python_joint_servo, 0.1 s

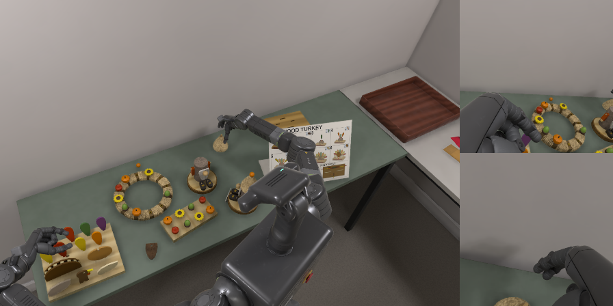R joints 56 53 -58 55 57 -43 47, 613 -517 99, 16 20 -97, 80 -60 1, 90, tips 15 -6 124, 24 99 126, 6 99 125, -10 40 66, -21 39 60. L joints 51 50 -18 67 109 -88 4, 510 331 331, -28 -77 -57, -94 34 0, 17, tips 15 -25 124, 15 -70 126, 6 -44 74, -9 -40 66, -22 -39 60. Torso joints 386. Base. Camera -154 457 1374, 39 -53 -75, -75 -66 7
right.servo_j([0.972, 0.922, -1.019, 0.953, 0.997, -0.751, 0.823])
right.gripper.move(0.090)
right.move_thumb(0.015, -0.006, 0.124)
right.move_index(0.024, 0.099, 0.126)
right.move_middle(0.006, 0.099, 0.125)
right.move_ring(-0.010, 0.040, 0.066)
right.move_little(-0.021, 0.039, 0.060)
left.servo_j([0.886, 0.880, -0.310, 1.166, 1.900, -1.533, 0.068])
left.gripper.move(0.017)
left.move_thumb(0.015, -0.025, 0.124)
left.move_index(0.015, -0.070, 0.126)
left.move_middle(0.006, -0.044, 0.074)
left.move_ring(-0.009, -0.040, 0.066)
left.move_little(-0.022, -0.039, 0.060)
torso.move(0.386)
base.move(0.000, 0.000, 0.000)

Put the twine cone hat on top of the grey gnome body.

right.servo_j([0.948, 0.894, -1.019, 0.908, 0.992, -0.709, 0.814])
right.move_ring(-0.010, 0.040, 0.067)
right.move_little(-0.021, 0.039, 0.059)
left.move_thumb(0.016, -0.025, 0.124)
left.move_index(0.014, -0.070, 0.126)
left.move_middle(0.006, -0.044, 0.073)
